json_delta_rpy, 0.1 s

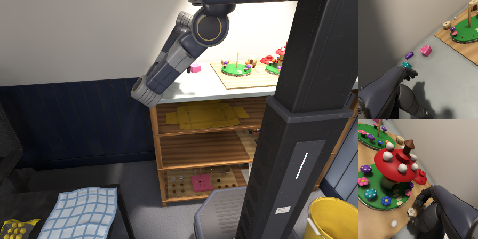R 540 -450 921, 0 0 -100, 87 50 0, 32, tips 15 23 125, 24 70 125, 7 70 125, -10 40 66, -21 39 60. L 407 233 975, 0 0 -100, -100 0 0, 96, tips 15 12 123, 21 -106 124, 4 -106 125, -13 -107 122, -28 -104 102. Base. Camera -532 367 1303, 83 -8 -55, -11 -99 -3

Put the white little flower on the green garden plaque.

{"right": {"position": {"x": -0.3, "y": 0.3, "z": -3.9}}}
